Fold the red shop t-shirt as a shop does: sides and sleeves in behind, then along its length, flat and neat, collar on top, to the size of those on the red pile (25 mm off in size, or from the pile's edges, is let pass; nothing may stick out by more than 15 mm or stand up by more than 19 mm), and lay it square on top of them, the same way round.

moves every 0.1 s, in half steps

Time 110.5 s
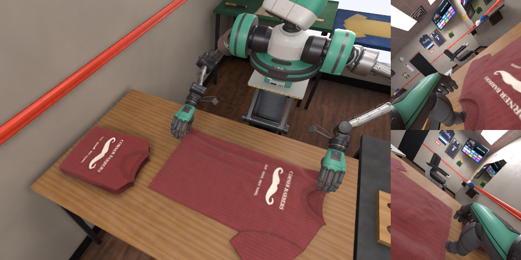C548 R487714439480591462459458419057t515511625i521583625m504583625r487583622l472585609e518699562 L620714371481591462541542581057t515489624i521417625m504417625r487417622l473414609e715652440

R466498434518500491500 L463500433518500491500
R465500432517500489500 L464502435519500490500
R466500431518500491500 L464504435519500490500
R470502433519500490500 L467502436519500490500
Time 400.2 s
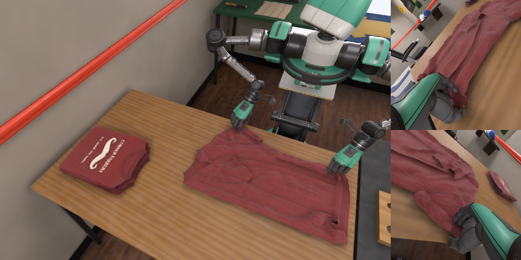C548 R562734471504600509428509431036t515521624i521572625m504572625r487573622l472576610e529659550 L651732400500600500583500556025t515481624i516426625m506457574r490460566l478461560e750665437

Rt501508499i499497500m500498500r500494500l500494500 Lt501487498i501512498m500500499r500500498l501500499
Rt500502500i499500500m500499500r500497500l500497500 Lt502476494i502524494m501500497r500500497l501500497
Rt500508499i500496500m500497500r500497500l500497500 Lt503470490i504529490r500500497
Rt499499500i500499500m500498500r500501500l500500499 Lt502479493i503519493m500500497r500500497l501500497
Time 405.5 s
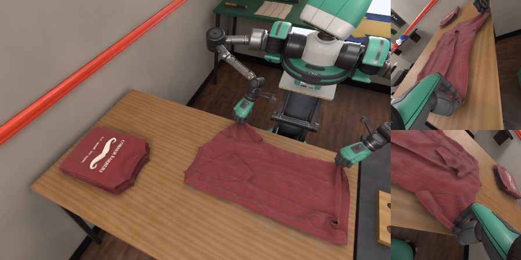C548 R564730475511597523430524433000t515546622i517559626m504556624r487552622l473553609e529658550 L659729404500600500598500517000t515458622i517446624m507455563r490457556l478458551e756663443

R503496508506500498500 L517500508500518500500
R504496507508500497500 L516500506503518501500
R506496506505500497500 L516500506503518501500
R504498507505500497500 L516498506500518500500
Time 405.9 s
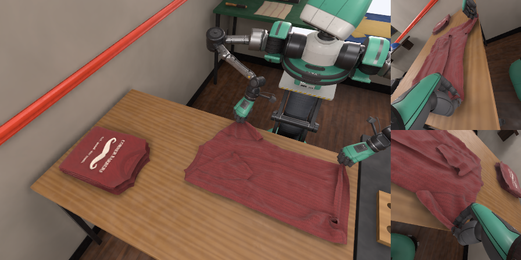C548 R565729476513595527430528434000t515546622i517559626m504556624r487552622l473553609e529657549 L662729406500600501600500504000t515458622i517446624m507455563r490457556l478458551e757662444

R504498507505500497500 L516498506500516500500
R503498505506500498500 L514498507500514500500
R503500505 L513500506500512500500
R503500505503500498500 L512500504500510500500
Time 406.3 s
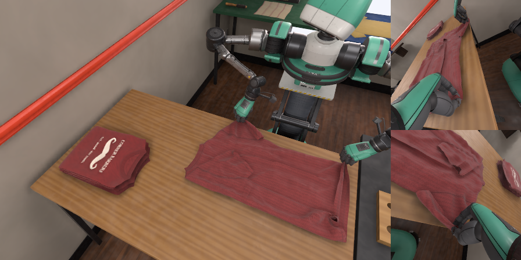C548 R565729477514594530431531435000t515546622i517559626m504556624r487552622l473553609e529657549 L665729407500600500600500494000t515458622i517446624m507455563r490457556l478458551e758662445

L509500503500508500500
R501498502502500499500
hold
hold
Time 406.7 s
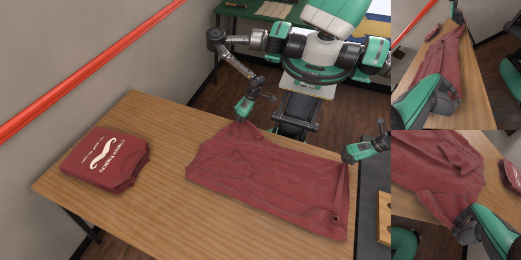C548 R566729478515594531431533436000t515546622i517559626m504556624r487552622l473553609e529657549 L667729407500600500600500490000t515458622i517446624m507455563r490457556l478458551e758662446

hold
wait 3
R499494498 L500496500500496500500
R498488497502498499500 L497492499500492500500
R497482495 L496490498500490500500
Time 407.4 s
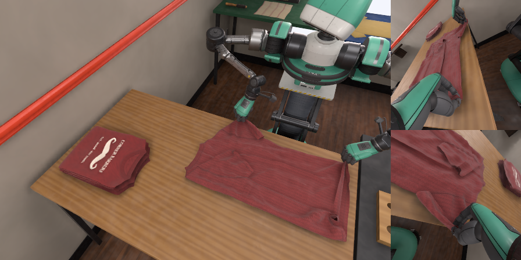C548 R566727478515594532431533435000t515546622i517559626m504556624r487552622l473553609e529657549 L666728407500600500600500494000t515458622i517446624m507455563r490457556l478458551e759662446

R497482495502498499500 L496490498500490500500
R497480492501498497500 L496488498500488500500
R497480492501496497500 L496488498500486500500
R494480492501496497500 L495488496500486500500
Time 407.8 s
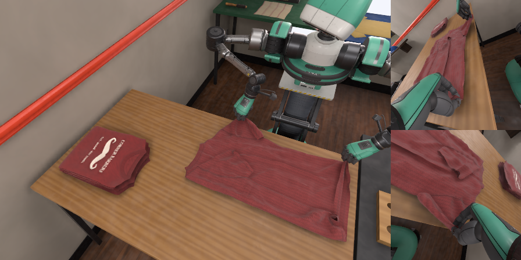C548 R565723476516593533433535434000t515546622i517559626m504556624r487552622l473553609e529656549 L665726407500600501600500503000t514458622i517447624m507455563r490457556l478458551e759661447

R494480492 L495488496500484500500i506529483
R495478489502498499500 L495486496500484500500i506528484
R494478487502496499500 L495486496500482500500
R493476486501496497500 L494488494500482500500t505470484
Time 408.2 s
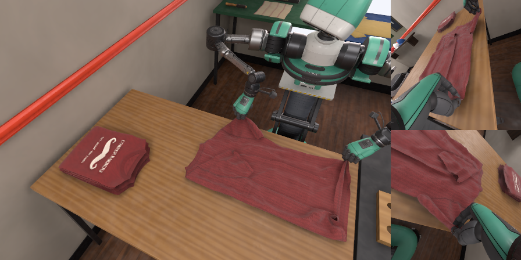C548 R564719474516593534435536433000t515546622i517559626m504556624r487552622l473553609e529655548 L664723406500600501599500515000t514458622i517447623m507455563r490457556l478458551e760661448

R493476486501496497500 L493488493500480500500
R493478486501496497500e500486493 L493486493499480498500
R492478484501496497500 L493486493499478498500
R491476482499494498500 L493488493498478501500
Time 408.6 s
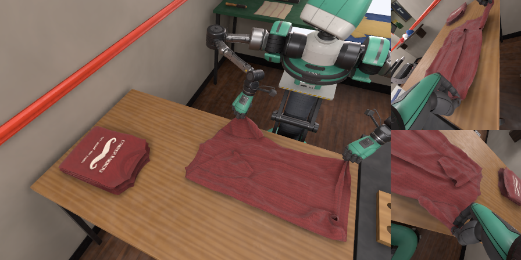C548 R562714470517592534438537431000t515546622i517559626m504556624r487552622l473553609e529652546 L663720404500600501595500530000t515458622i517447624m507455563r490457556l478458551e760660447

R492478481500494500500 L491490494498478501500
R491478479499494498500 L492490491500476500500
R490478478501496497500 L491490489500476500500
R488478479499494498500 L489490491500474500500
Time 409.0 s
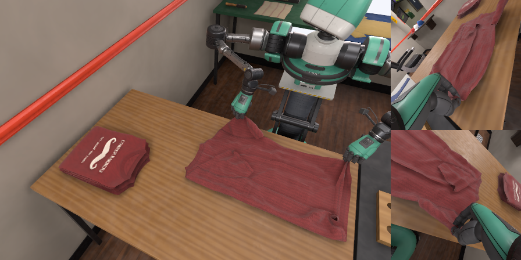C548 R560710466517592535441538429000t515546622i517559626m504556624r487552622l473553609e529651544 L661718402500600500589500546000t515458622i517447624m507455563r490457556l478458551e759660447

R490480478499494498500 L489490491500474500500
R488478474497494499500 L488490489499472498500
R486476471497494499500 L487490487499470498500
R483476468494492499500 L486492486498468501500
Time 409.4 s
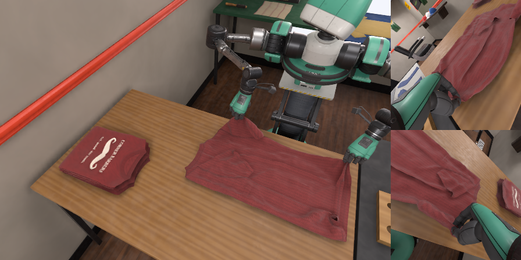C548 R557705460516593534445537425000t515546622i517559626m504556624r487552622l473553609e529649541 L658716400500600500578500563000t515458622i517447624m507455563r490457556l478458551e757661444

R484478465494492499500 L487492484498468501500
R484478465494492499500 L485492484500468500500
R483478463493492500500 L483492482500466500500e475498473
R482480462493492500500e502488482 L483492482500466500500
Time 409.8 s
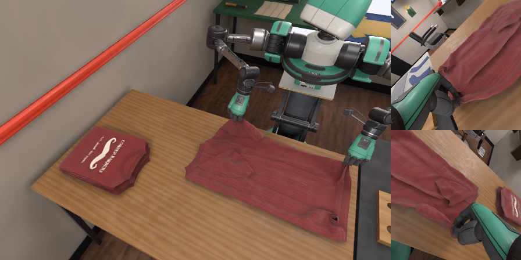C548 R554701453514594531450534420000t515546622i517559626m504556624r487552622l473553609e529648538 L655715396499600500560500580000t515458623i517447624m507455563r490457556l478458551e753661440

R481482460493492500500 L485492481499466498500t504470484
R481482460493490500500 L485494481499466498500
R482488462494490499500 L487496480500466500500
R482490462494492499500 L487496480500464500500
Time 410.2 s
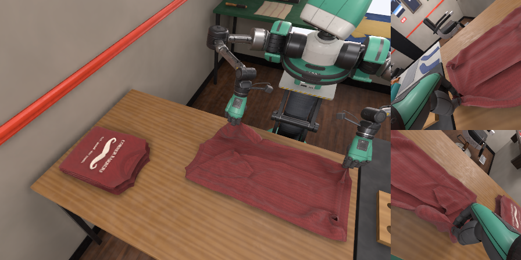C548 R550697444513595528456531416000t515546622i517559626m504556625r487552622l473553609e530647533 L652714392499600500539500592000t516457623i517447624m507455563r490457556l478458551e747662434

R482494462494492499500 L490498481500464500500
R482498462494492499500 L491500482497466499500
R483504463497490499500 L491500482499466498500
R483508463497490499500t504527485 L490502481500464500500
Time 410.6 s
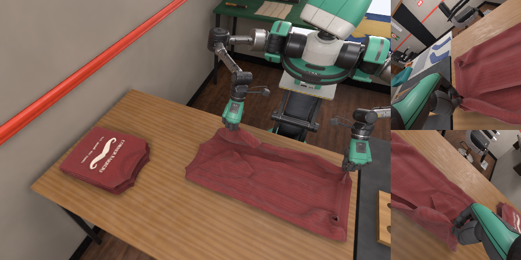C548 R546698436512596526462529412000t515545622i517559626m504556625r487552622l473553609e530647528 L650714388500600500515500599000t516457623i517447624m507455563r490457556l478458551e739663429

R483510461497492499500e506496472 L490504481500464500500
R481512460496492498500 L491506479499464498500
R481514460496492498500 L491506479499464498500
R482518462497490499500 L492508481500464500500e460502483
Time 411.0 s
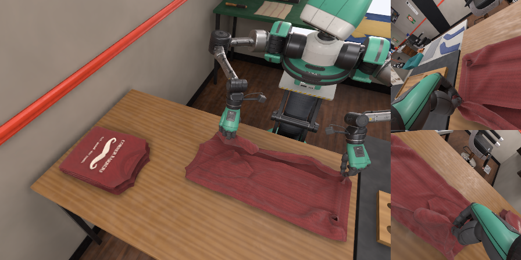C548 R542700427512596525468528410000t515546622i517559626m504556625r487552622l473553609e532647522 L648715384500600500488500599000t517457623i517447624m507455563r490457556l478458551e731665425

R483520463499490498500 L492510484500466500500e461502485
R484520465499492498500 L493510483499468498500e460506486
R486522468497492499500 L495510484499468498500e461508488
R486520471497492499500 L495510484500470500500e465506490
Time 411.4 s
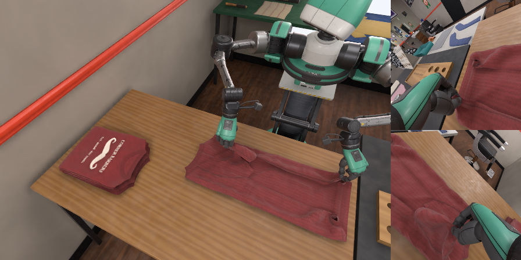C548 R539705420511596525474527407000t515546622i517559626m504556625r487552622l473553609e533649515 L647718380500600500465500594000t517457623i517447624m507455563r490457556l478458551e723666422

R487520473498494497500 L494510487500472500500
R489520476498494497500 L495510489500474500500
R490520478499494498500 L496508491497476499500
R491518482499494498500 L496508491499480498500
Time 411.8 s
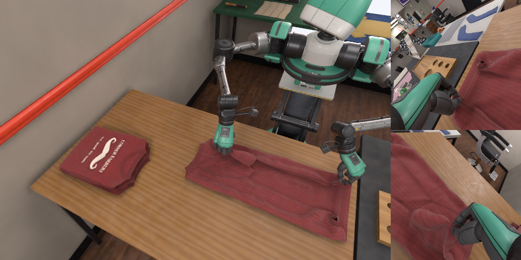C548 R536709415512596525479527406000t515546622i517559626m504556625r487552622l473553609e535652510 L646720377500600499448500586000t518457623i517447624m507455563r490457556l478458551e716668420

R491518482499494498500 L497508492500480500500
R492520484499494498500 L497508492500480500500
R493520483 L498510494500482500500
R493520486502496499500 L498510494500484500500
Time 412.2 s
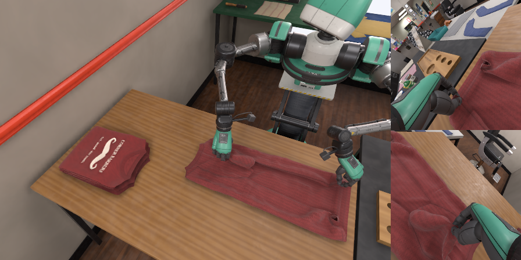C548 R534713411513596525482527405000t515546622i517559626m504556625r487552622l473553609e537654506 L645722376500600500438500578000t518457623i517447624m507455563r490457556l478458551e712669419

R493520486502494499500 L498508494500484500500
R494520487501494497500 L498508494500484500500
R495520489501496497500 L498510494500484500500
R493518490502496499500 L499510496500486500500
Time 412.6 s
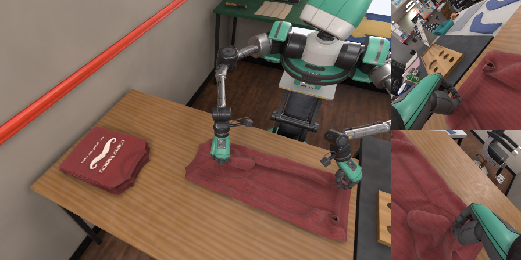C548 R533718408513595527486529405000t515546622i517559626m504556625r487552622l473553609e539657502 L645724374500600500429500570000t518457623i517447624m507455563r490457556l478458551e708671419

R496520491502496499500 L499508496500488500500
R496518491501496497500 L501508494500488500500
R497518492 L499508496497490499500
R496518493502498499500 L501508497497492499500
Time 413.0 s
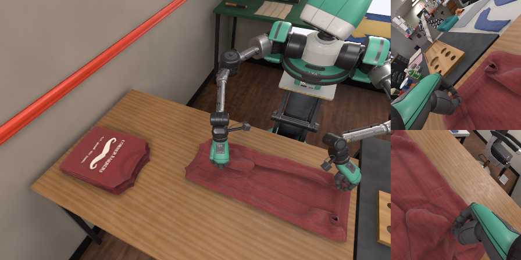C548 R532721406514595528489529405000t515546622i517559626m504556625r487552622l473553609e542660498 L645726373500600499424500565000t518457623i517447624m507455563r490457556l478458551e705672419

R497516495502498499500 L501508497500492500500
R498516497503496498500 L501506497500492500500
R498516497 L500506500500492500500
R499516496502498499500 L500506500500494500500
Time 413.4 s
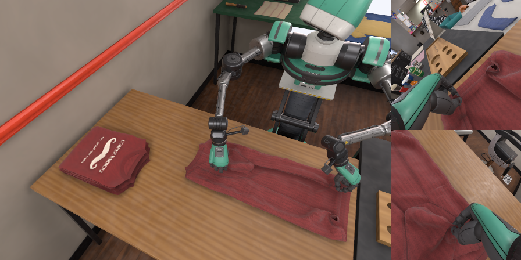C548 R531725405514594530491531405000t515545622i517559626m504556625r487552622l473553609e545662495 L645727373500600499420500560000t518457623i517447624m507455563r490457556l478458551e704673419

R498512497 L502506499500494500500
R499508498 Le497494499
R500502500500500500500
hold
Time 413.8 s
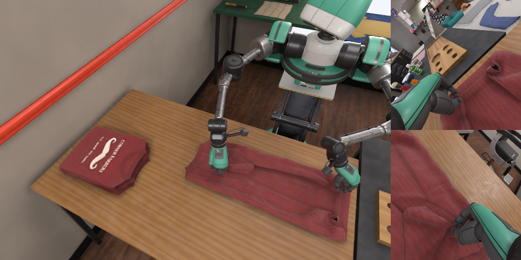C548 R531727405515594530492532406000t515545622i517559626m504556625r487552622l473553609e546663493 L645728373500600499419500559000t518457623i517447624m507455563r490457556l478458551e703672419

hold
hold
L501496497
R497500499 L498494494500498500500
L498492489
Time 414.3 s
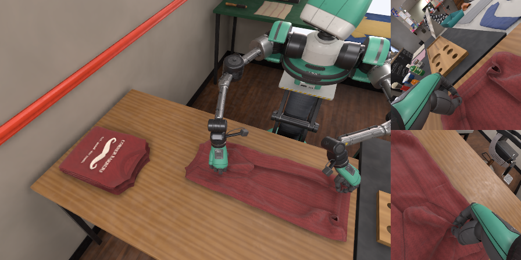C548 R531727405515594530492532406000t515545622i517559626m504556625r487552622l473553609e546663493 L645727372500600499419500558000t518457623i517447624m507455563r490457556l478458551e703672419

R499502498 L498492489500498500500
R499502498 L498492487500498500500
R499502498502498499500 L498492487
R497502499 L498494487500496500500
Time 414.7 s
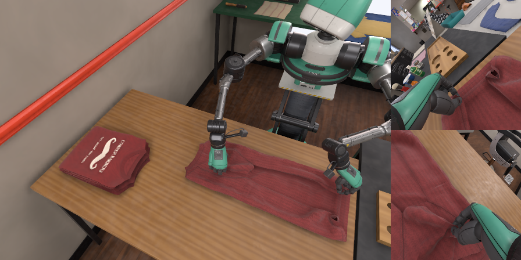C548 R531727404515594531493532406000t515545622i517559626m504556625r487552622l473553609e547664492 L645726369500600500418500557000t518457623i517447624m507455563r490457556l478458551e701672419

R497502499500500500500 L498496487502496499500
R497504499 L497500488502496499500
R497504499 L497502488503496498500
R498502497 L498506487505496497500
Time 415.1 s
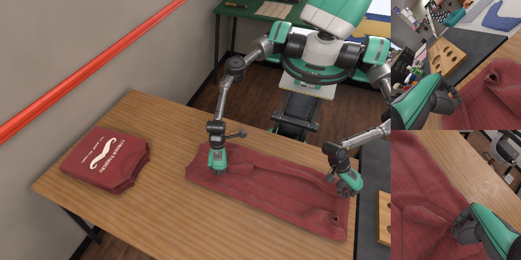C548 R530728404515594531492532406000t515545622i517559626m504556625r487552622l473553609e548664491 L644726366501600502416500554000t518457623i517447624m507455563r490457556l478458551e697671419

R498502497 L498508487506496498500
L498510489508496497500
R498502501 L496512491507496496500
R497502499 L497510492507496496500
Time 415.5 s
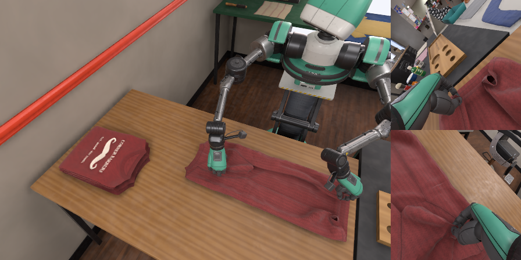C548 R530728404515594531492532406000t515545622i517559626m504556625r487552622l473553609e549665490 L644728364503600507415499552000t518457623i517447624m507455563r490457556l478458551e692672420

L498508494505498497500
R500500500 L499506496
hold
hold
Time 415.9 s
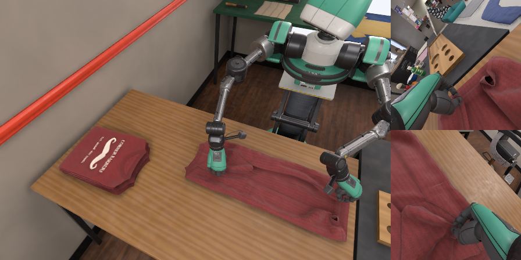C548 R530729403515594531492532406000t515545622i517559626m504556625r487552622l473553609e549665490 L643729363504599509414499552000t518457623i517447624m507455563r490457556l478458551e689672420

L501498502
hold
hold
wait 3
R500500500 L503500498504498507500
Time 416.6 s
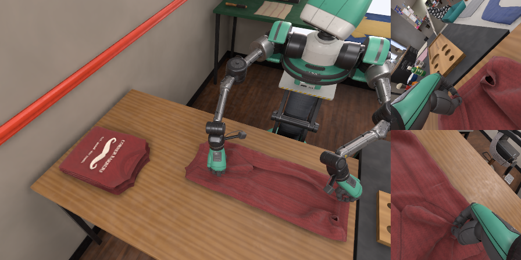C548 R530729404515594531492532406000t515545622i517559626m504556625r487552622l473553609e549665490 L644729363504599509414499552000t518457623i517447624m507455563r490457556l478458551e689672420

R499500498 L507502496506498513500
R501502497 L508502494509498518500
R502502496498500501500 L507502493512498521500
R499502496 L509502492512496526500
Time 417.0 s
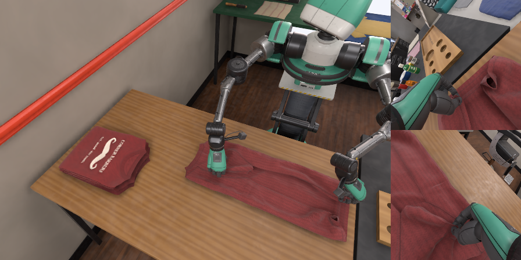C548 R529729403514594530492532405000t515546622i517559626m504556625r487552622l473553609e550665489 L645730362490598516415483549000t518457623i517447624m507455563r490457556l478458551e694673420

R498502497498500501500 L512502492513496527500i506529483
R499502496497500499500 L513504491513496527500
R499502496496500501500 L513504491513496527500
R499502496 L512504492513496527500
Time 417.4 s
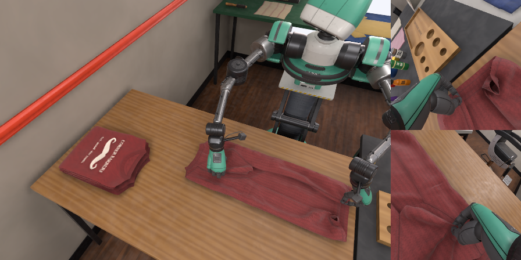C548 R529730402514595528492530405000t515546622i517559626m504556625r487552622l473553609e550666489 L646731361471592525419462545000t518457623i517447624m507455563r490457556l478458551e700674420

R498502497498500501500 L512504492513496527500e529502500
R499502496498500501500 L512504492512498526500
R501504497 L510504493511498524500
R501502497498500501500 L508504494512498521500
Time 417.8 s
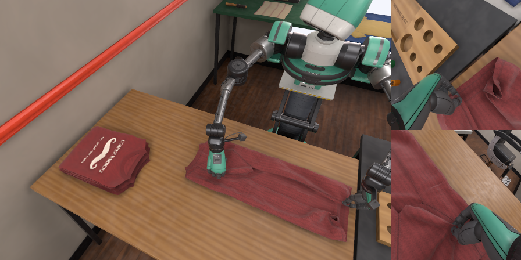C548 R529731401514595528492529405000t515546622i517559626m504556625r487552622l473553609e550666489 L648731359454583532427444539000t518457623i517447624m507455563r490457556l478458551e706675420

L507504496508498516500t501471485
Rt503518491i503483493m500495497r500502500l500502500 L503500498504498509500t500480490i504521489m500500502r500501502l501501501
R500498500t501503499i503491497m500499499r500505500l500505500 Lt498496498i501507497m499501504r500502506l501501503
Rt499485503i503504500m500508501r500513500l500508500 L500496500t497513501i499490501m499501509l500502504
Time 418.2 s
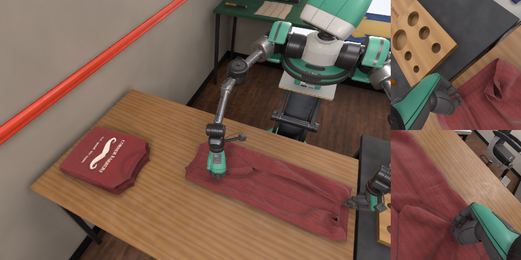C548 R529731401513595527492528404000t517544622i520559626m504556624r487555622l473557609e550666489 L648731359449579533430439537000t518459623i516445624m506456566r490459560l479459553e707676420

R500496500t498480502i502508499m500512501r500510499l500512500 L500496500t496516501i498487501m500501505l501502506
Rt499480502i501510500m500512501r500509500 L500496500t497516501i498487501m500500503r500500502l500501505
Rt500492500i501506500m500505500r500505500l500507500 Lt499507501i499495501m500500502r500500502l500501504
Rt500499500i500501500m500501500 Lt500501500r500500502
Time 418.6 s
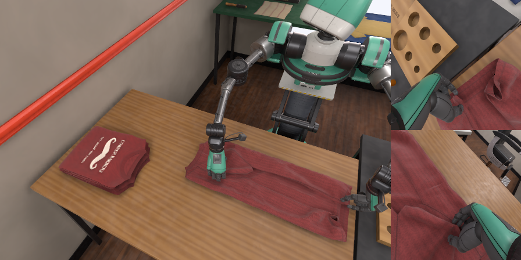C548 R529730401513595527492528404027t515525624i521567625m504568625r487567621l473568609e550666489 L648731359449579533430439537014t515474624i515433626m506457572r490460564l478461560e707676420

Rt500502500m500499500 Lm500500502r500500502
Rm500499500 Lt500498500m500500502r500500502
Rm500499500 Lr500500502
R499500498497500502500 L504496499i500501500
R497498492491500504500 L509490496499500496500
R495496489486500507500e480492520 L516484495498500494500
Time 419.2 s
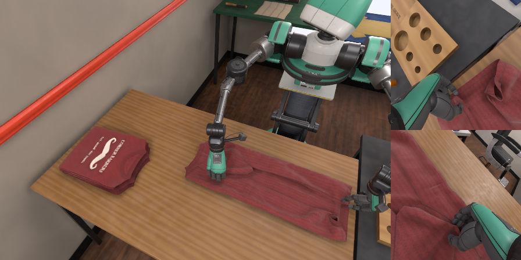C548 R529730400512596524491525404025t515527624i521567625m504567625r487567621l473569609e549666490 L649730358450580533429440537011t515472624i515434626m506457574r490460566l478461560e707675420

R496492486482500509500 L516480495497502492500
R493490490481500510500 L516478492496502491500
R496488493479500509500 L512478492494502492500
R493478497478502510500 L503478493494502492500
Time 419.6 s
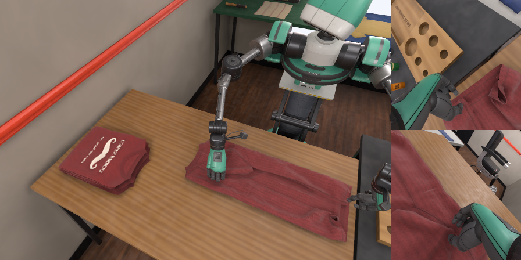C548 R527729397505599511490512401025t515527624i521567625m504567625r487567621l473569609e544664496 L652726357455583532426445539011t515472624i515434626m506457574r490460566l478461560e708673420

R492464503476506511500 L497476495493502490500
R491452508476508511500 L488474496491504489500
R492446510478510510500 L481472496489504491500
R491448511483512507500e479468540 L473472496487506492500
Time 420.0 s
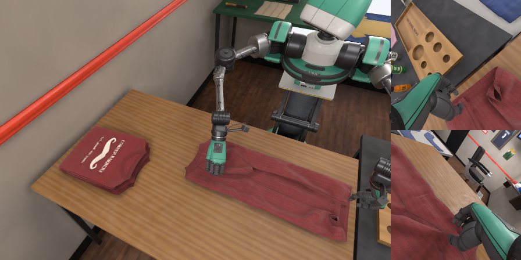C548 R525720398497600494484494401025t515527624i521567625m504567625r487567621l473569609e537660507 L650721356462588527424453544011t515472624i515434626m506457574r490460566l478461560e705670419

R489458512489512505500 L468472495484506491500
R487466516492510503500 L463474495483506489500
R488470522494510502500 L461478495483508489500
R488470529494510502500 L459484496483508489500
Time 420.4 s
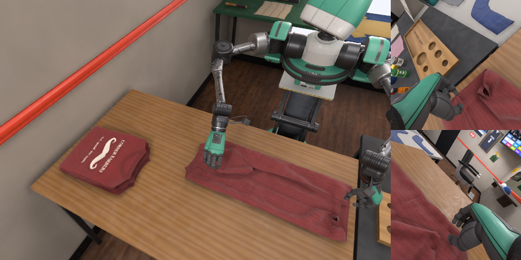C548 R523712401494599488476487404025t515527624i521567625m504567625r487567621l473569609e534655514 L643716354469593519423464553011t515472624i515434626m506457574r490460566l478461560e699668418

R492472534496510501500 L462490497484506491500
R493474540496510501500 L465494497484504491500
R494474545496510501500 L465496494483504489500
R494476549497508499500 L465500494483504489500
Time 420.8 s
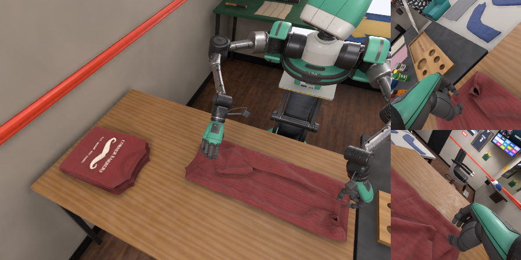C548 R521707409492598484469483406025t515527624i521567625m504567625r487567621l473569609e531654523 L636715353477597509423476559011t515472624i515434626m506457574r490460566l478461560e692667419

R495480554497508499500 L466502496484504491500
R495484558497508499500 L466502496486504490500e463492505
R496486560497508499500 L468502495486504490500
R498488559499508498500 L468504495487502492500
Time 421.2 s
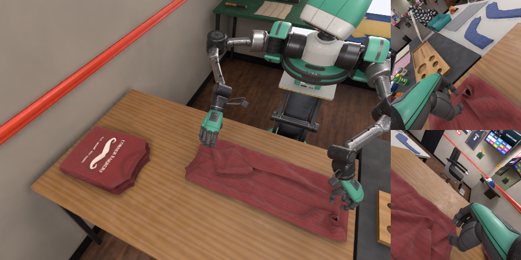C548 R520703421492598482464480409025t515527624i521567625m504567625r487567621l473569609e529654536 L629715351485599500423488563011t515472624i515434626m506457574r490460566l478461560e684666420

R498490559500508500500 L469508497487502492500
R499492556500506500500 L471508495487502492500
R498494554499506498500 L473508496488502493500
R498496552 L476510497491502494500
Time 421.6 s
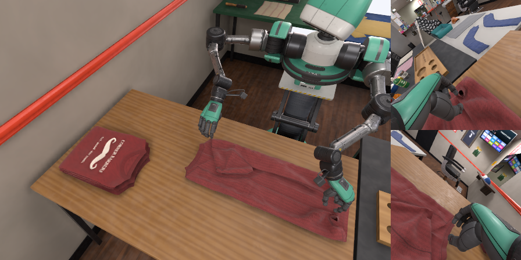C548 R520701432491598482459480411025t515527624i521567625m504567625r487567621l473569609e529655548 L623717350490599491424498564011t515472624i515434626m506457574r490460566l478461560e676666422

R500498548500504500500 L477510498491502494500
R500500533 L484506498492502496500
R501500516502502499500 L493502500496500498500
hold
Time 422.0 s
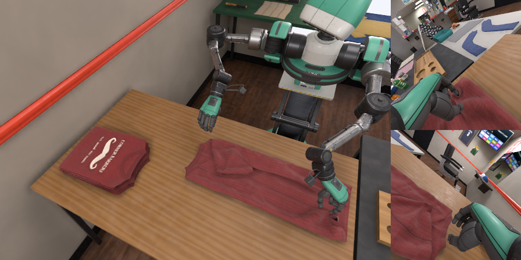C548 R519701440491598482457480412025t515527624i521567625m504567625r487567621l473569609e530656555 L620718349494599487424504565011t515472624i515434626m506457574r490460566l478461560e671667425

hold
L502500499
hold
R498498501t504502500i500504501m500501500
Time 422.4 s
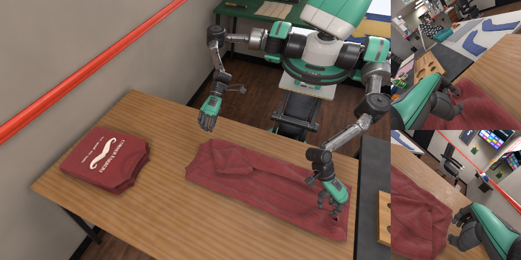C548 R520701439491598482457480412025t515527624i521567625m504567625r487567621l473569609e530656555 L620719349494599487424504565011t515472624i515434626m506457574r490460566l478461560e671667425

Rt528515497i501524501m500513504r500505502l500501500
Rt547534485i503548492m500538504r498523503l496511499
Rt545550469i504558480m500565491r497552495l492527495
Rt518557458i504549473m501564478r496563480l489543484
